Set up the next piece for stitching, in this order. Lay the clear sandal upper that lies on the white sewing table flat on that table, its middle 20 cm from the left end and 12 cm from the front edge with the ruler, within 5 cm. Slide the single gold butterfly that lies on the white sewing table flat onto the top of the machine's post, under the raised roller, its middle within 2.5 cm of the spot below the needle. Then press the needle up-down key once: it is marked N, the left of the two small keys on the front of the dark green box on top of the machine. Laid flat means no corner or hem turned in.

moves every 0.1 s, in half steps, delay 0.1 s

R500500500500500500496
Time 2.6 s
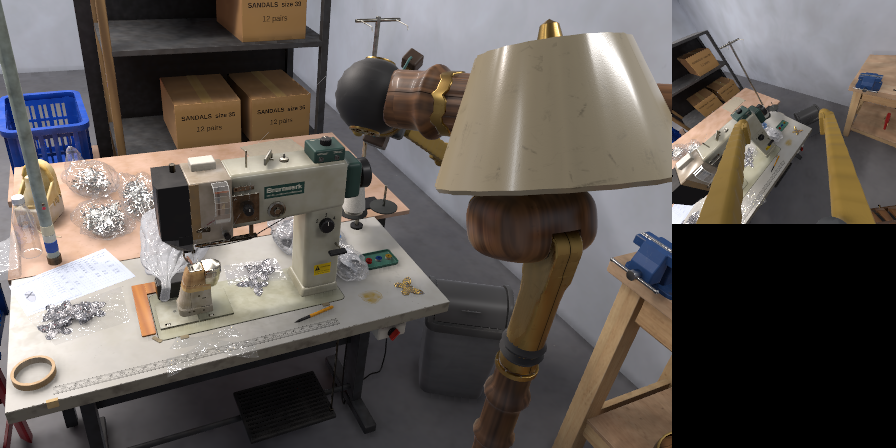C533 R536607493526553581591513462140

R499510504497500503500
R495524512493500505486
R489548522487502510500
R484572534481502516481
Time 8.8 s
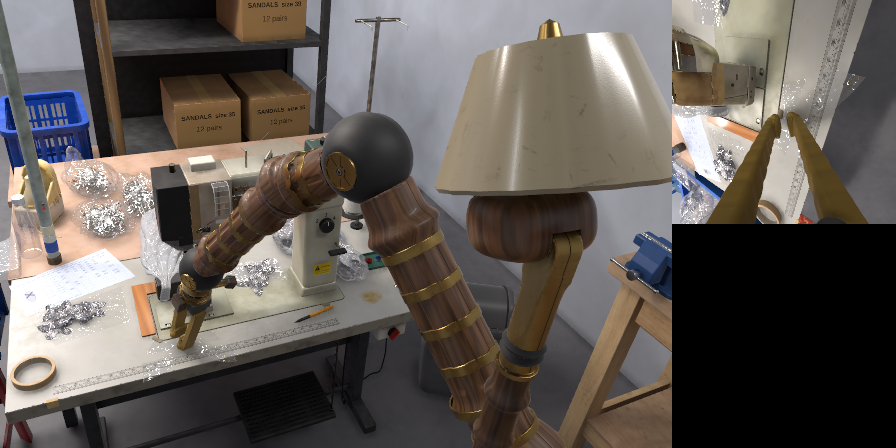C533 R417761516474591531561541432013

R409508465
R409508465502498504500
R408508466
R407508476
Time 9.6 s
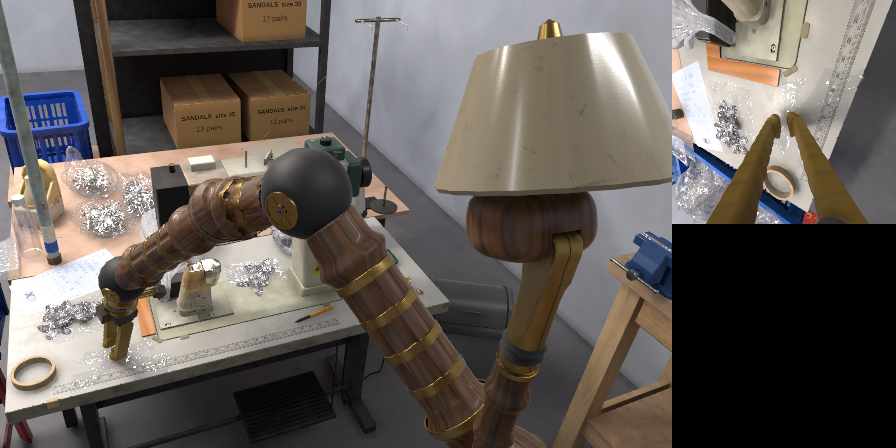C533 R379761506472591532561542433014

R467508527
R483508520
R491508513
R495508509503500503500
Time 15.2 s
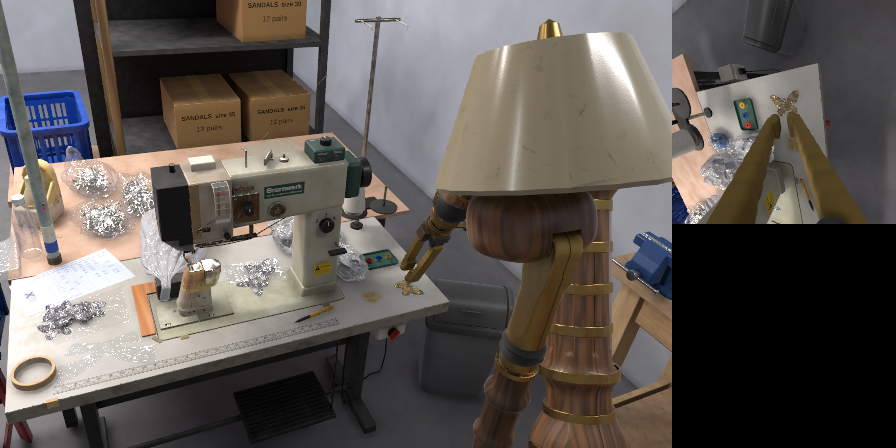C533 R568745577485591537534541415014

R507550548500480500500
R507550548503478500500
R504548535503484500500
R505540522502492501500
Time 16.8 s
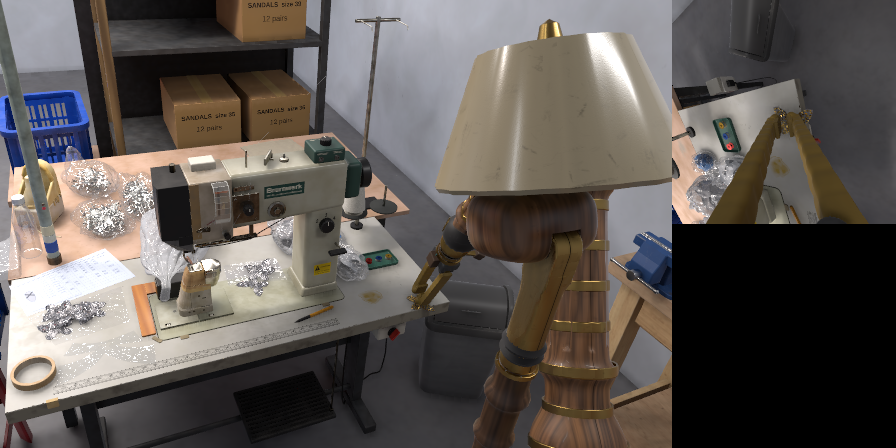C533 R578761571488591539527541413013

hold
hold
hold
R501492498
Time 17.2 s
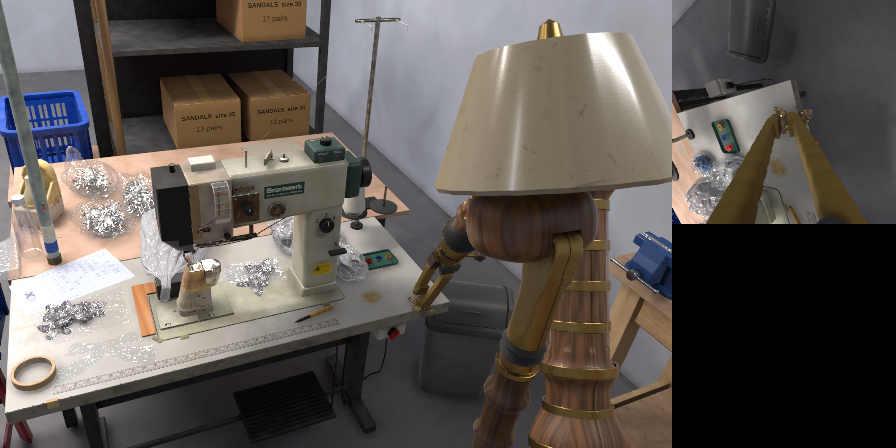C533 R579761570489592539526540412012

R504478495503500497504
R508474491513498490500
R513480482523496485505
R515488476528494482500
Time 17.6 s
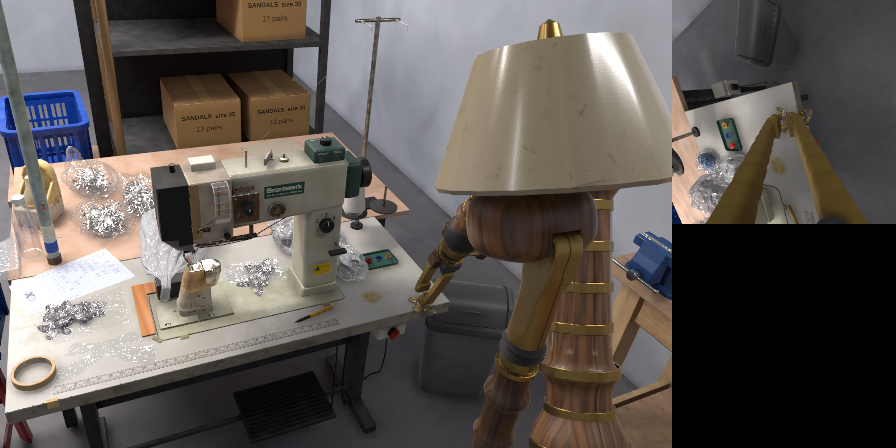C533 R580757569492589544529544415014

R519494474530496481506
R517498477528496489500
R514498483521496500500
R509500489515496507500
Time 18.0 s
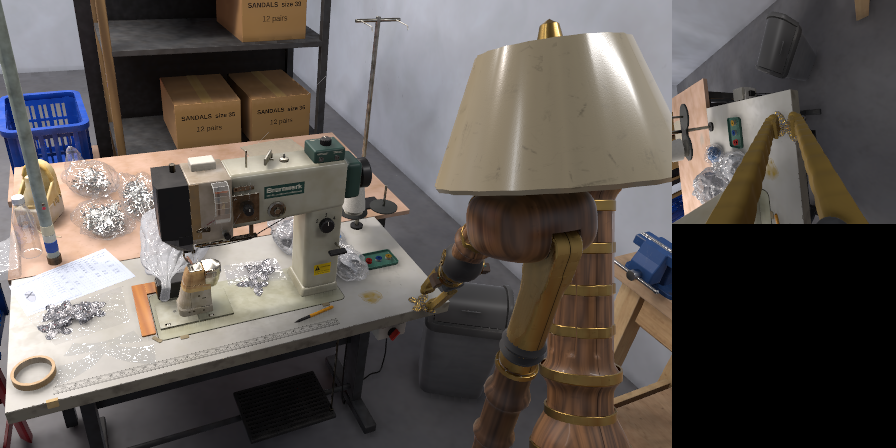C533 R584756564498579561536557427020

R505500491510494513500
R501500493506492518500
R502500491504492520503
R502500491502492520500
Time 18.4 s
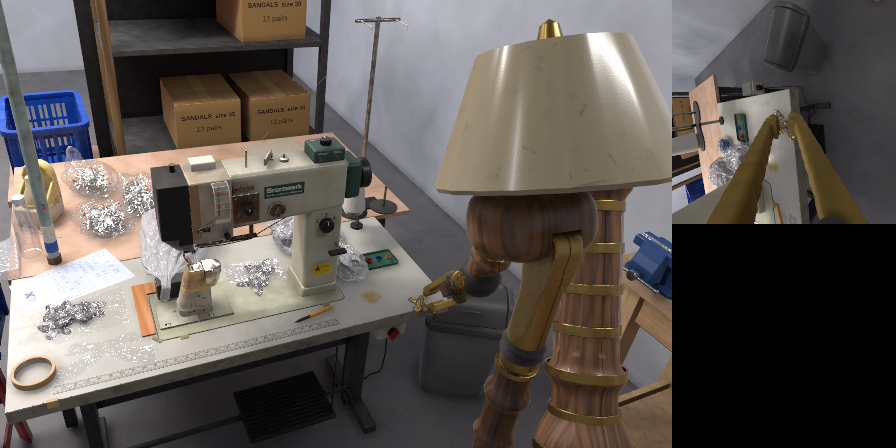C533 R585756562487574566533566432020

R502500491500490521504
R507502485505488525500
R511504478515486529500
R513508472523486525500
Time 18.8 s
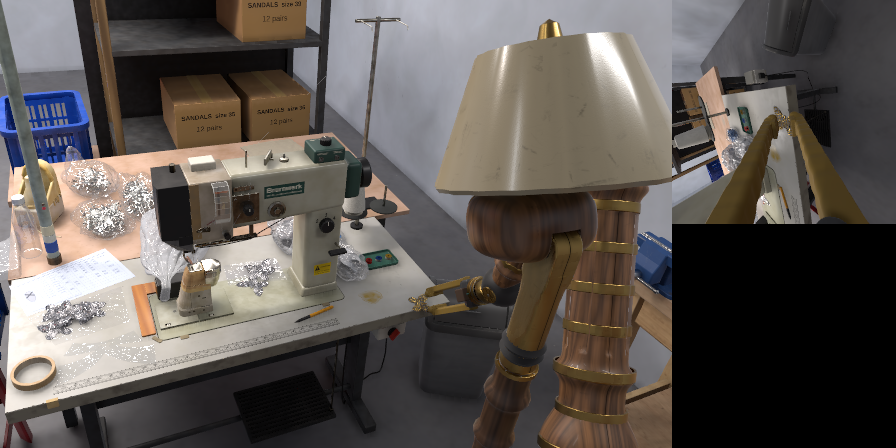C533 R586756560470569566526573436024

R515510473529488522504
R514510475534490519500
R515512476535492517500
R514514480537492516500
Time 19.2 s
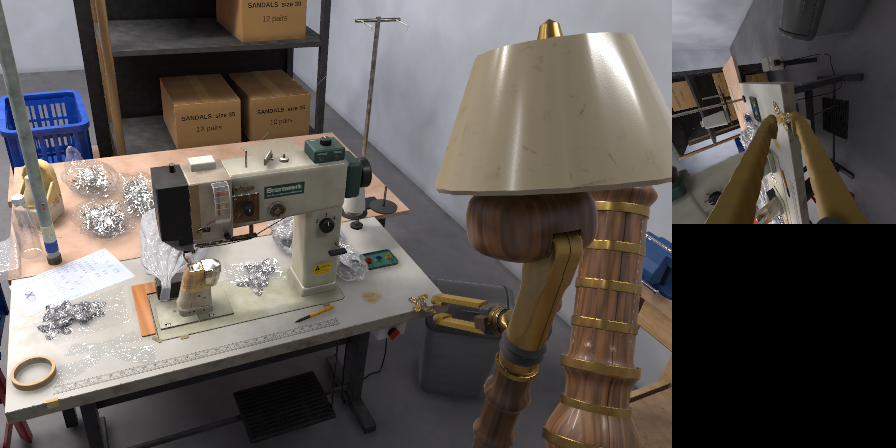C533 R588758554455548575519587455028

R510516488537492516503
R507518492537492516500
R504518498535492517500
R503518500534492516500
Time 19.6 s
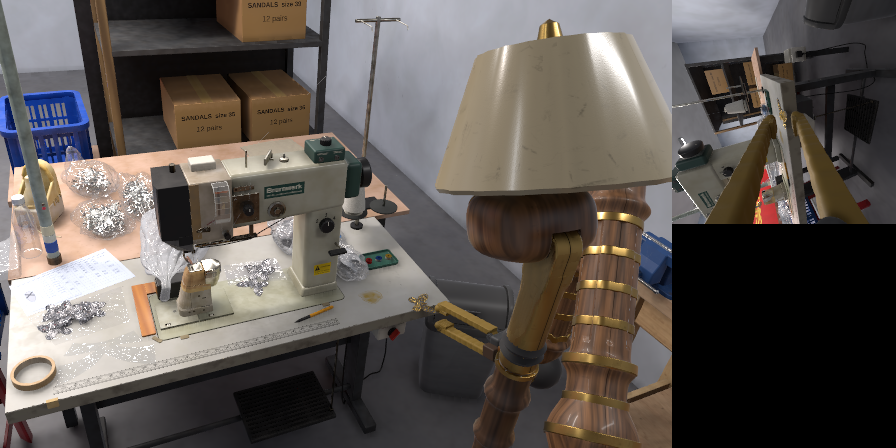C533 R590761551448527581512596475031

R502518501530494515500
R502514501522496511500
R502510501516498506500
R502504501512500505500
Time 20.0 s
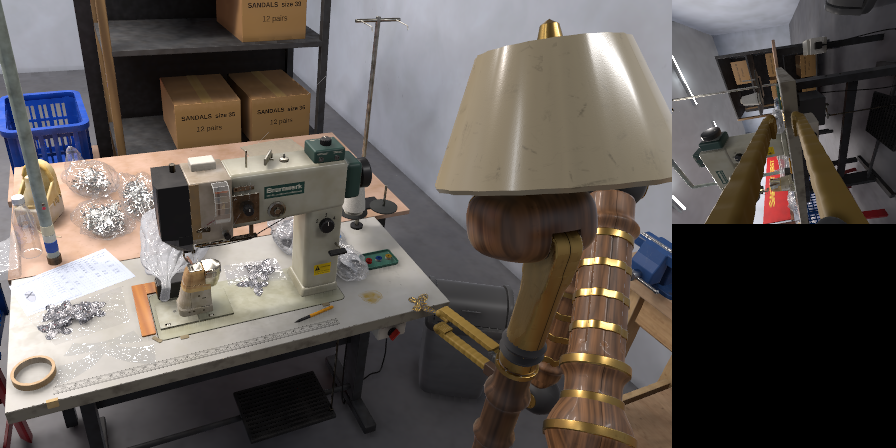C533 R590765551442504581502600496031

R502502501507500504500
hold
hold
hold
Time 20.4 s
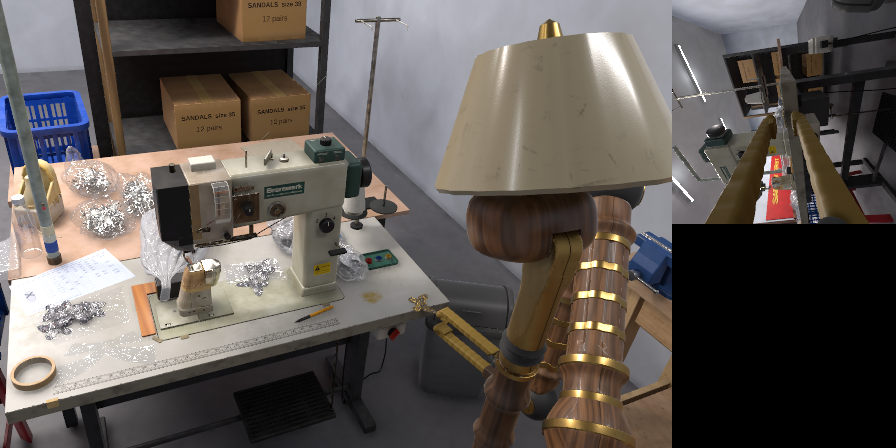C533 R591765551442500581500600500031

R492500512500500500497
R484500525500500500490
R477500533
R476498535500500500485
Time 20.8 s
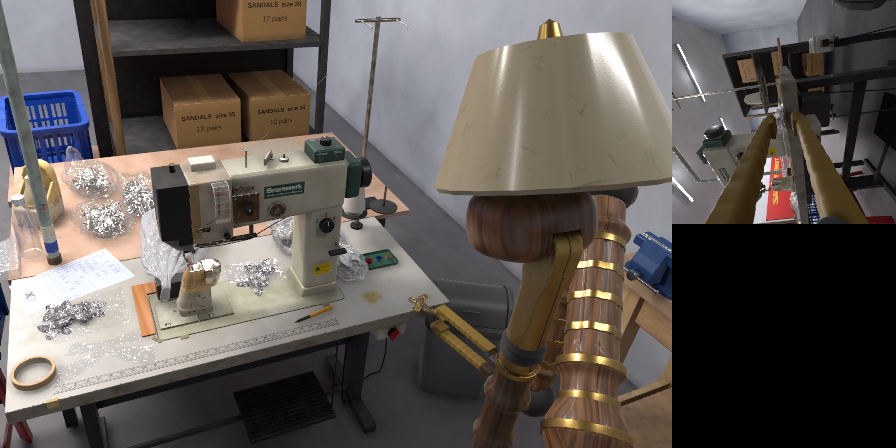C533 R588765555442500581500600500030

R478498531
R485498524
R492500512
hold
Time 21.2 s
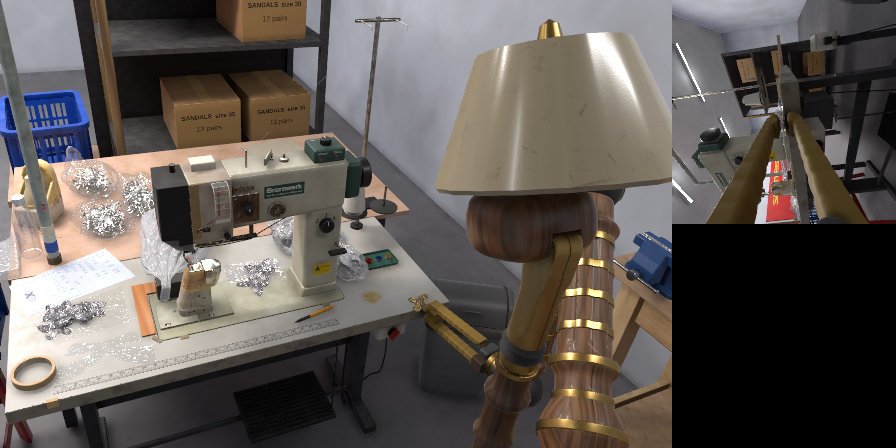C533 R584765561442500581500600500016

hold
R500498500500500500484
hold
hold
R498500499
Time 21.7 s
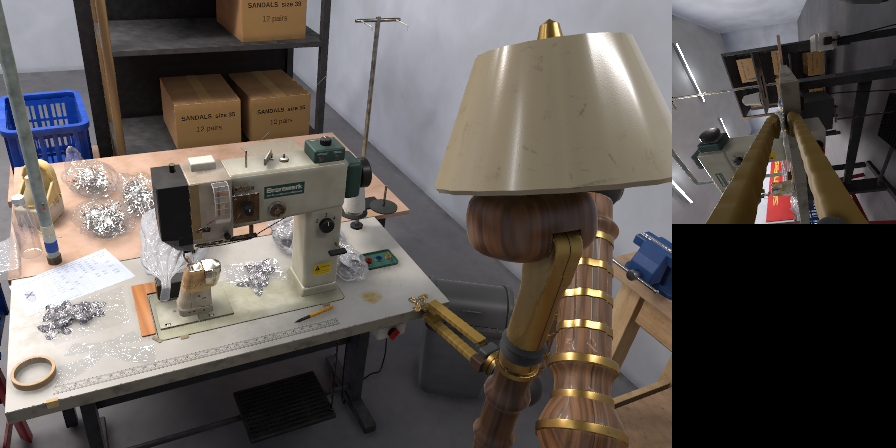C533 R584765561442500581500600500015

hold
hold
hold
hold
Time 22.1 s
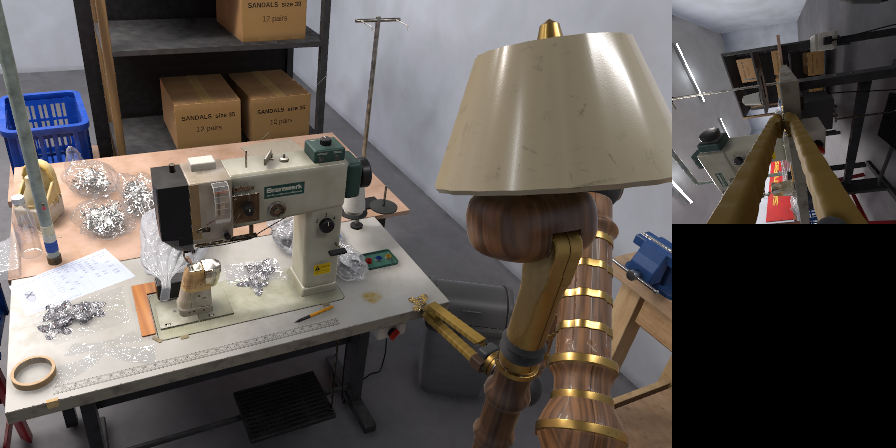C533 R584765561442500581500600500002

hold
hold
R497482497
R490464494500496500500
R463452482498488499500
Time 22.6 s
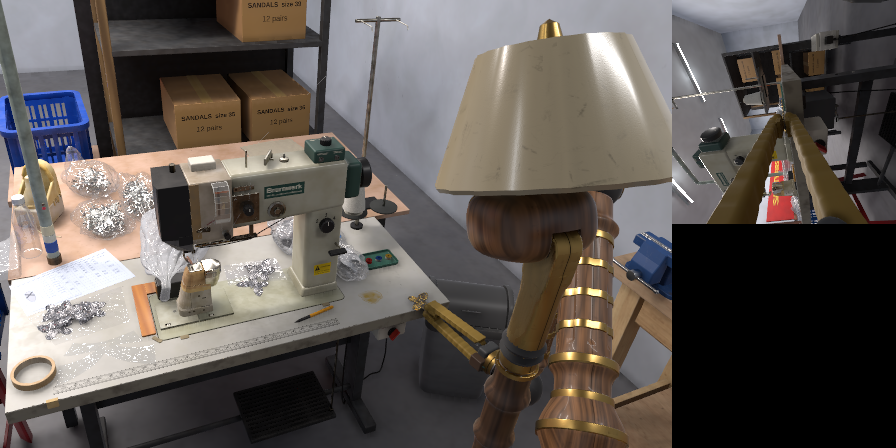C533 R583763560442500581500600500002

R434450467500476500500
R416450457499470502500
R411452450499466502500
R407454449500464500500
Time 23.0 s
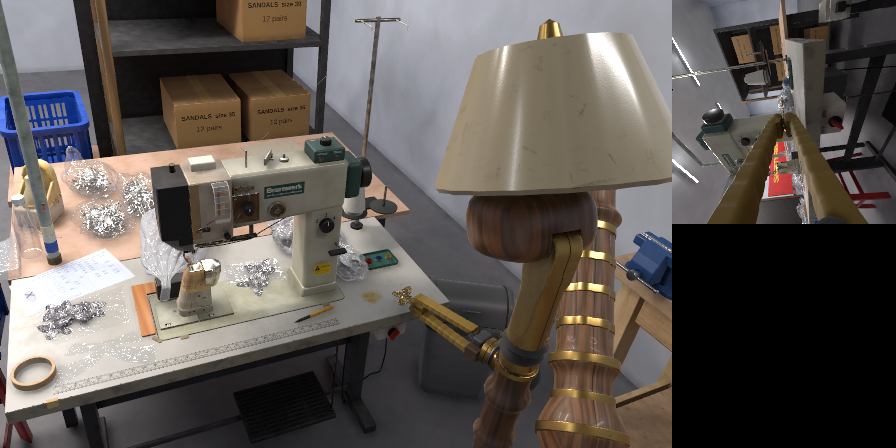C533 R569752553429500571500600499002

R405454448502462501500
R407454449502464501500
R405454451500466500500
R403458456500474500500
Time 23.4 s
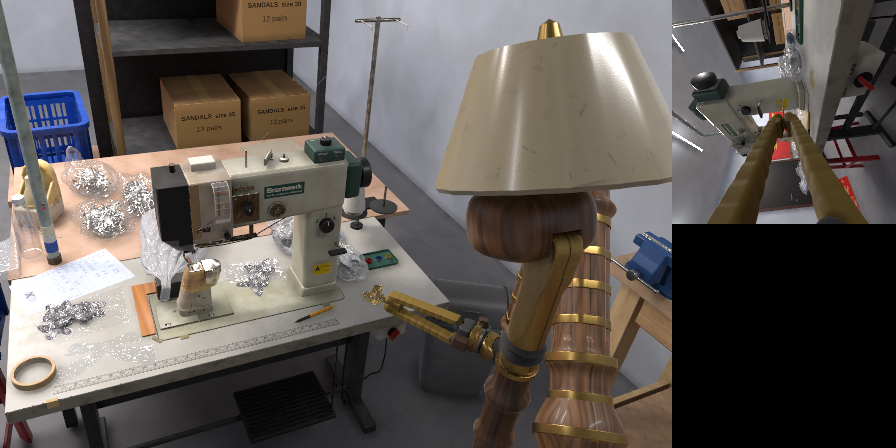C533 R549743542414500552500600499002

R399466461500482500500
R394470467
R392476473500500500500
R393480477500506500500
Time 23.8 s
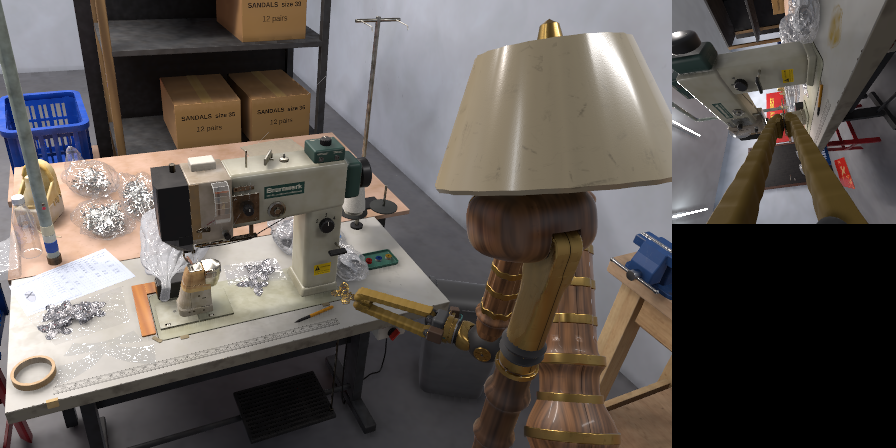C533 R527735534409500542500600499002

R392482479500510500500
R391484480500512500500
R393484480501512498500
R395482481503510500500
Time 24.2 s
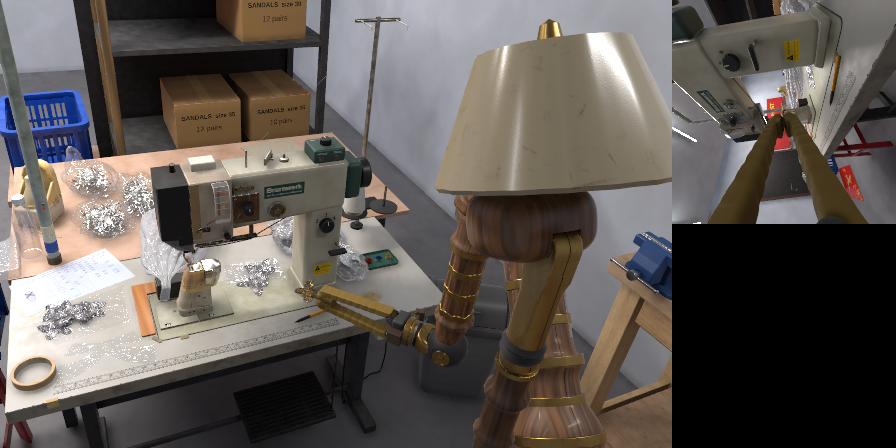C533 R503732529413501549500600499002

R395484481500510500500
R398486481500512500500
R402486482500514500500
R408488484500516500500
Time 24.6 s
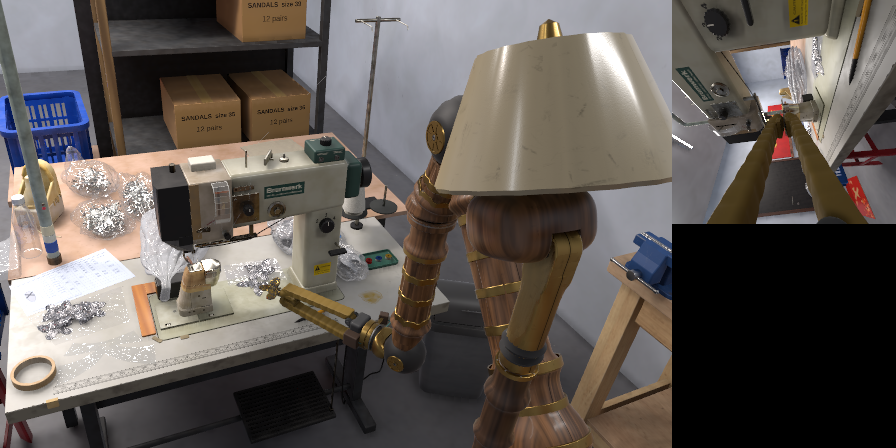C533 R483729526416501555501600499002

R414490487501518498500
R417492489501522498500
R424494493500524500500
R433498495502526501500
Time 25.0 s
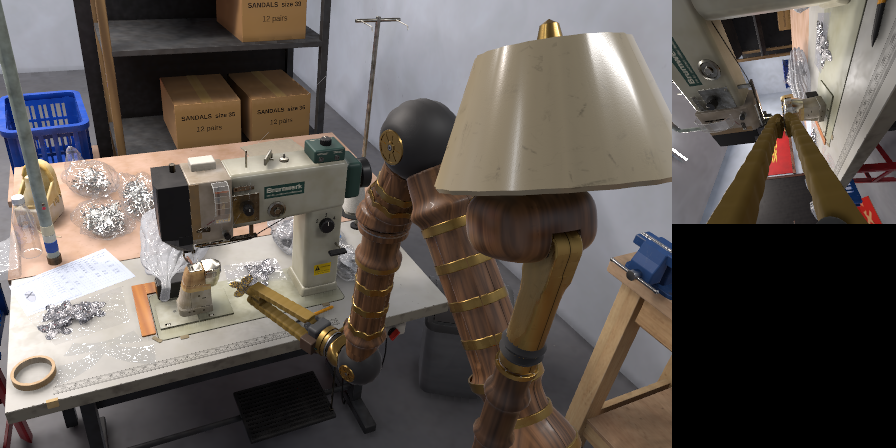C533 R462727523426501567501600500002

R434500497503528500500
R433500495501530498500
R433498495501532498500
R433498495500532500500
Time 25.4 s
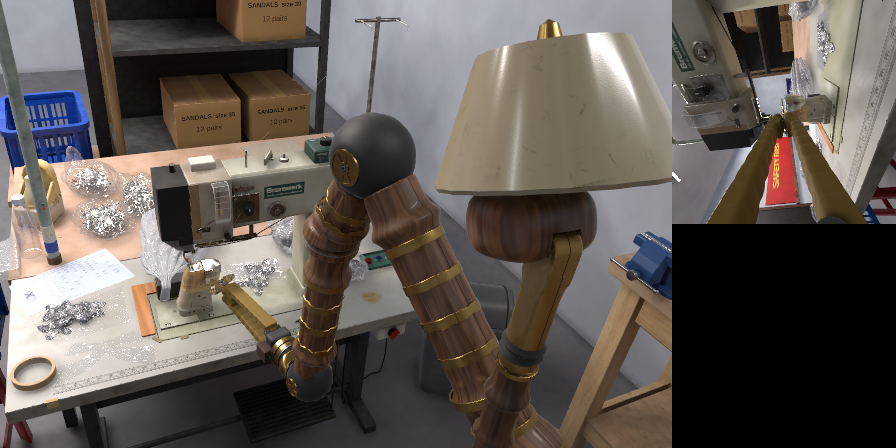C533 R450727522438500579501600501002

R434498497499530502500
R450500497499524502500
R467500498499516502500
R480500499499508502500
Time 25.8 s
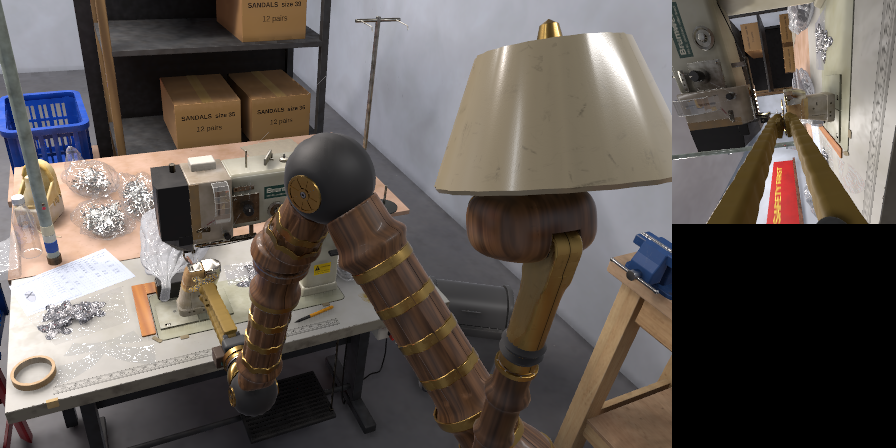C533 R436727521457500590501600501002

R490500499500504500500
R496498499500502500500
hold
R500498500
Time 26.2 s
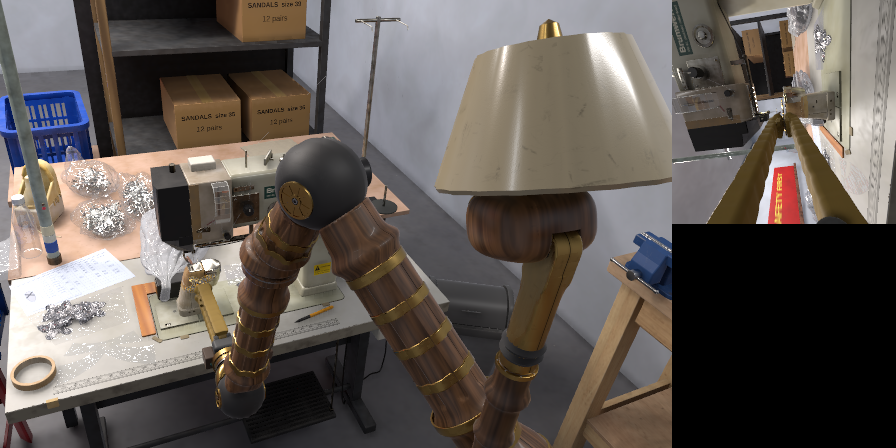C533 R434727521460500592500600500002

hold
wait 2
R497498513
R492496528
R487498539
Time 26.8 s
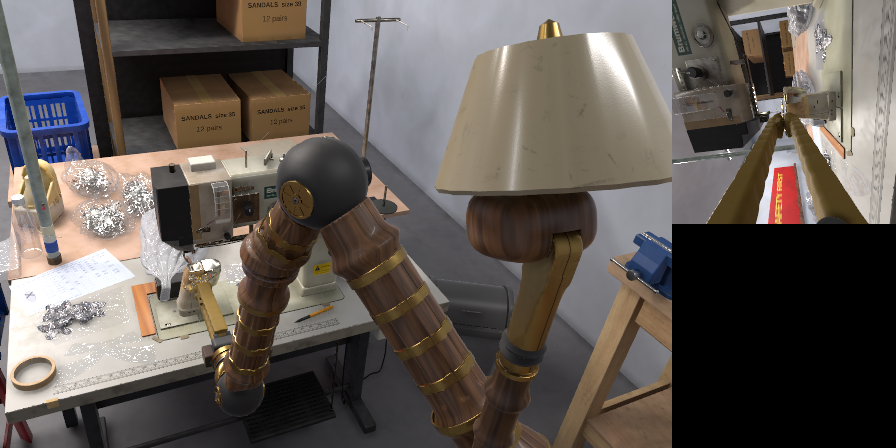C533 R433726523460500592500600500002

R484500547
R481500550
R481500544
R484500537
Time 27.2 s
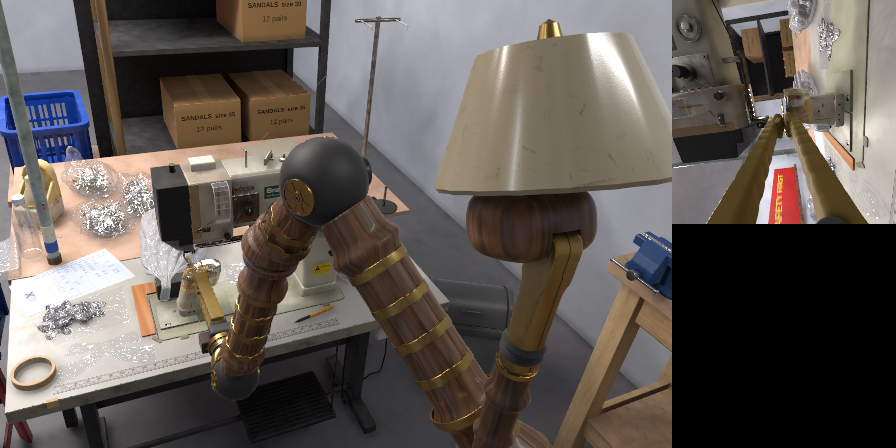C533 R429726533460500592500600500002

R488500529
R492502522
R493504515500500500510
R495502509500500500508
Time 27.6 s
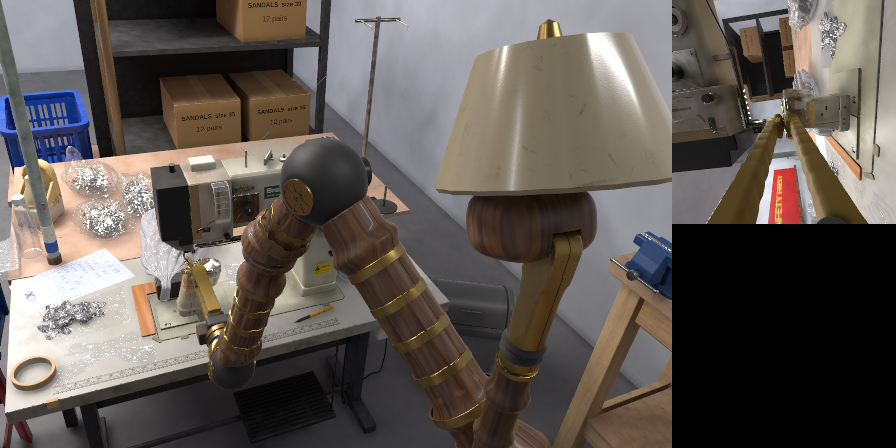C533 R427727539460500592500600500002

hold
hold
hold
hold
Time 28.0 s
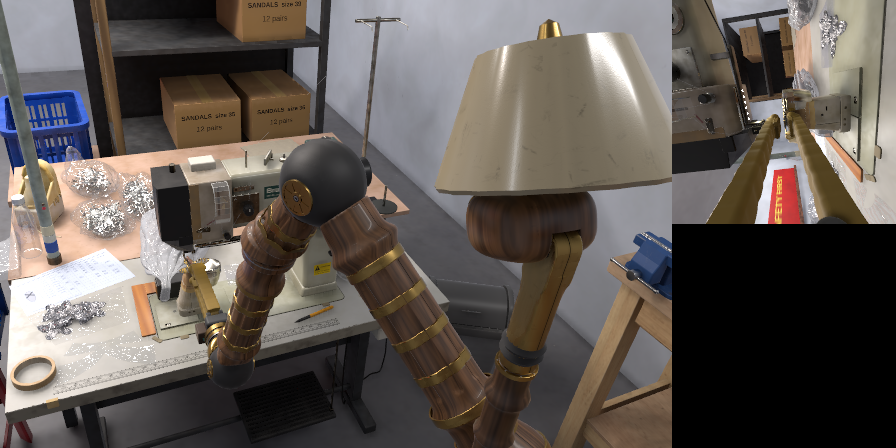C533 R427727539460500592500600500014

hold
hold
hold
hold
R507500482
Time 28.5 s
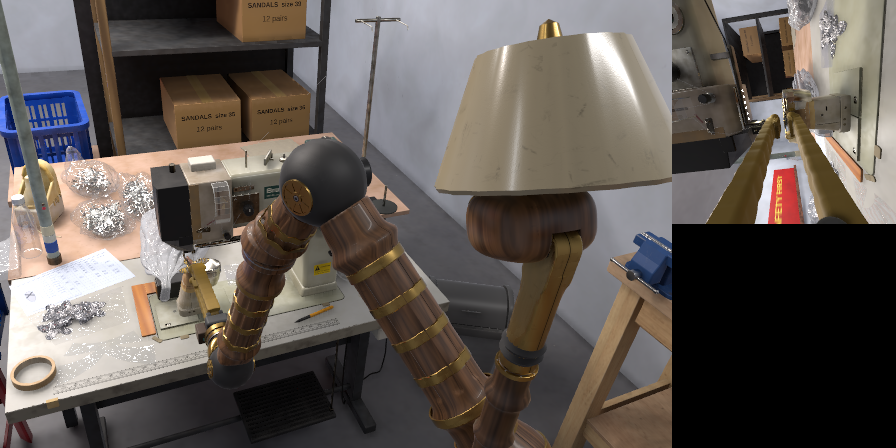C533 R427727539460500592500600500014

R516498466500500500504
R529496454
R543492450500498500507
R568480466498496499500
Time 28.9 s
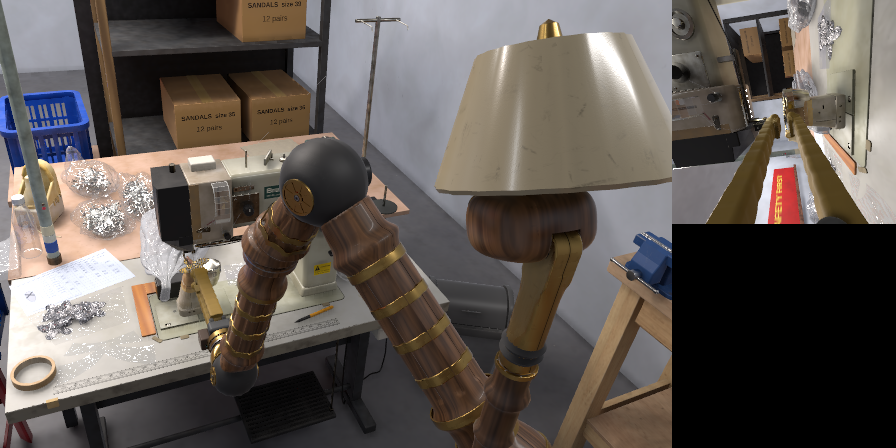C533 R430727533460500592500600500014

R590470487497494497509
R601462499497494497500
R601462505498492499503
R600458509498492499500
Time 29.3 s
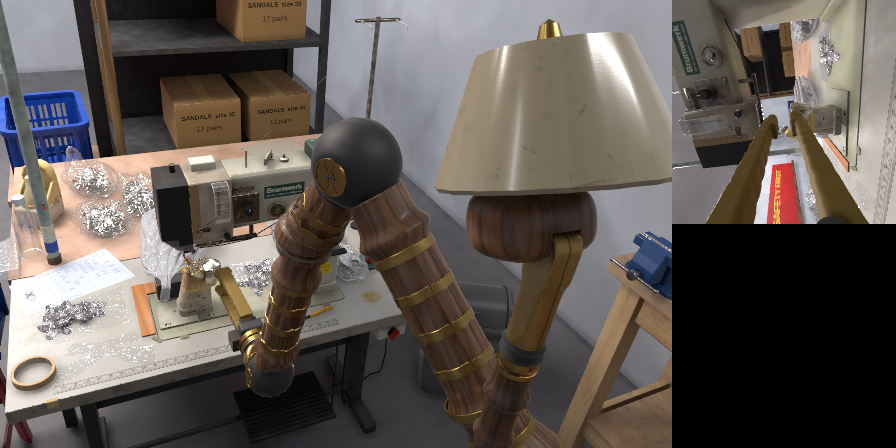C533 R447721529456502590502600498024

R596452514498492499503
R591444520497492500500
R586438526496494499500
R578432532496496499500
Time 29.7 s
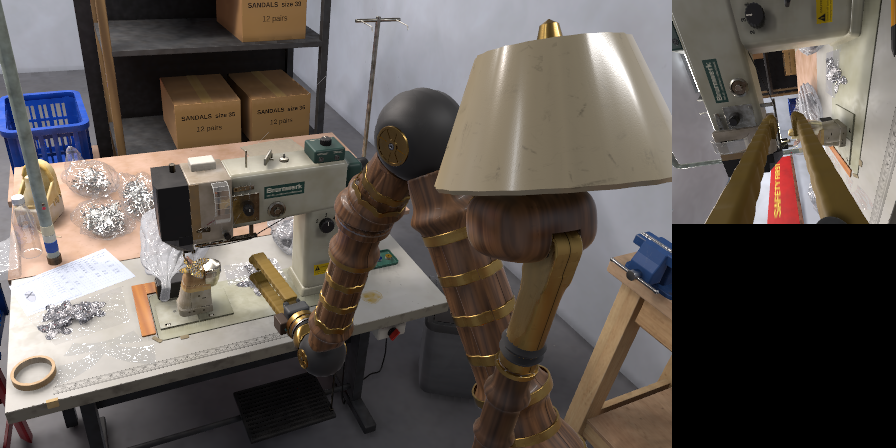C533 R468711532450504587502600497030

R569426536496498499500
R563422541496500499500
R557418544494504498503
R553416546493506496500
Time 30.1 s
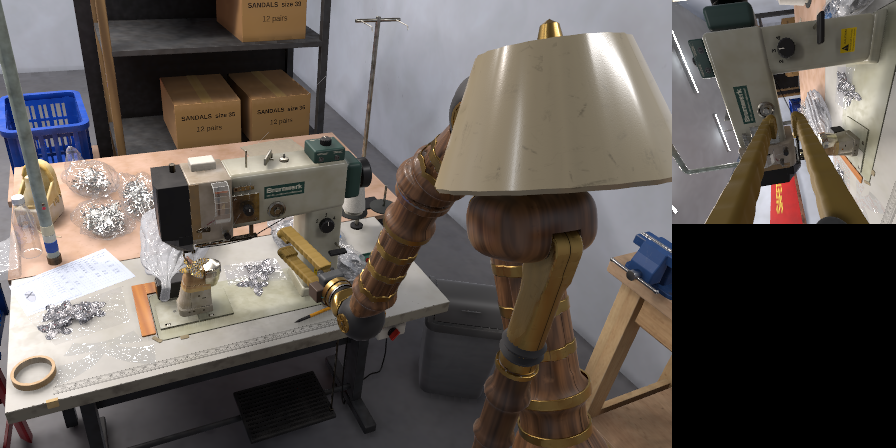C533 R483696539448507585503600494030

R546412547493506496500
R542412549494508495500
R539412549494510495500
R536410550493510496500
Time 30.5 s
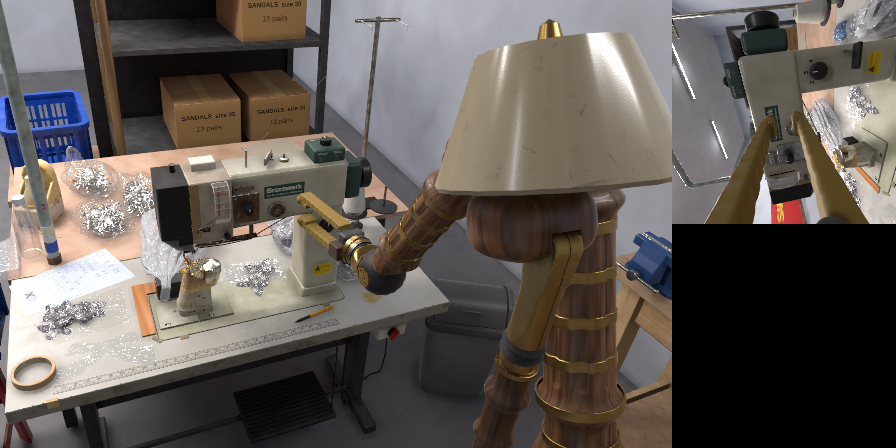C533 R493678550451512586506599489033

R534410550493510496500
R529418546494510495500
R523432538493510496500
R516450527496508499500
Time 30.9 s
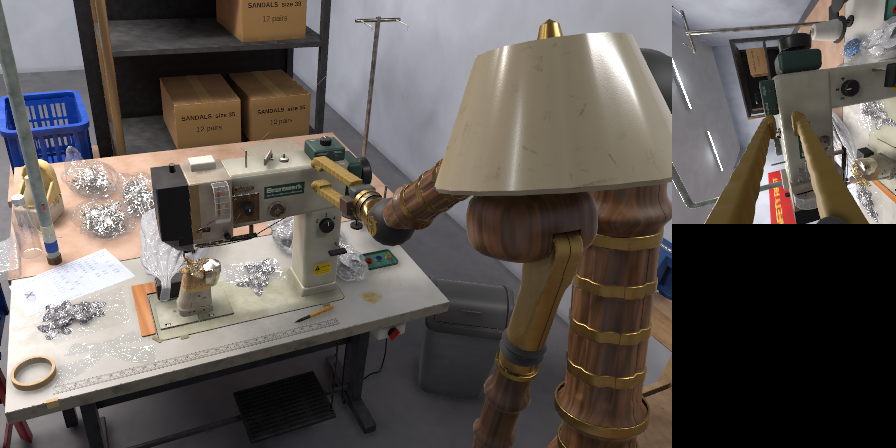C533 R500661559456517588508599485033

R510468519498506499500
R507480511
R503488505498502499500
hold
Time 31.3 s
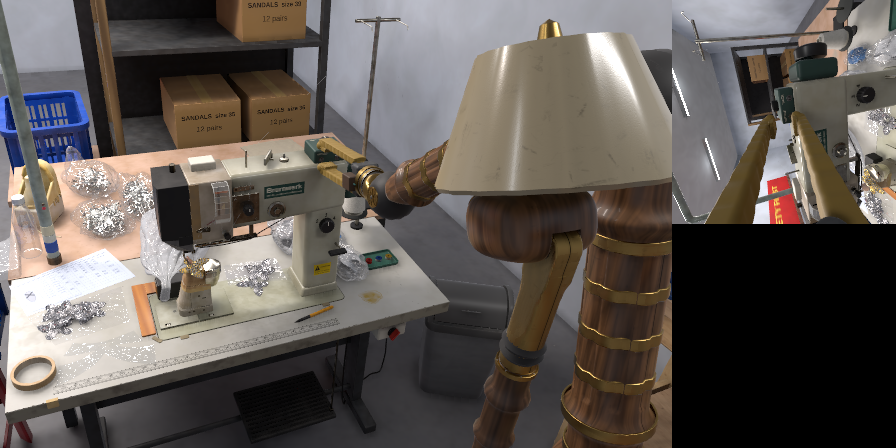C533 R503651565461520590508598482033

hold
hold
R494500513
R488500524
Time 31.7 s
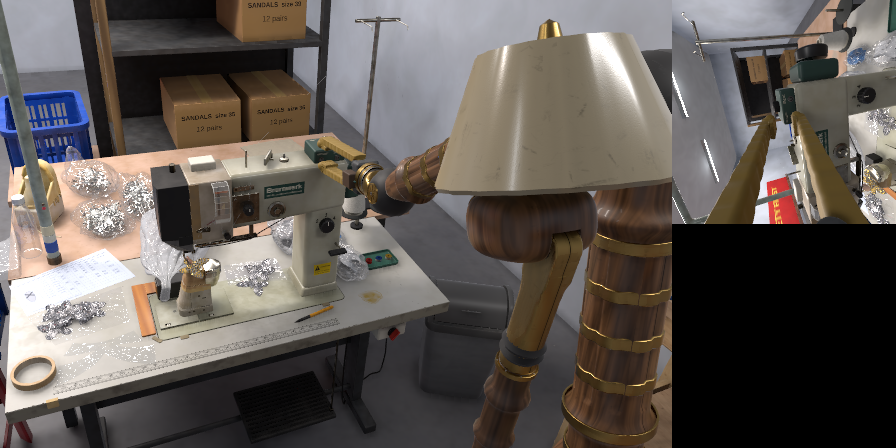C533 R503651565461521590509598481033

R486502525
R490500521
R492500519
R493500515
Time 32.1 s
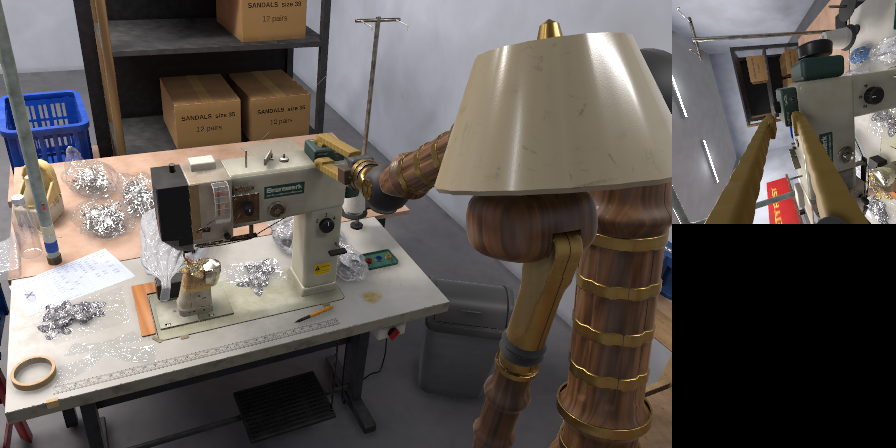C533 R501651570461521590509598481033

R495500509
R495500509502500501500
hold
hold
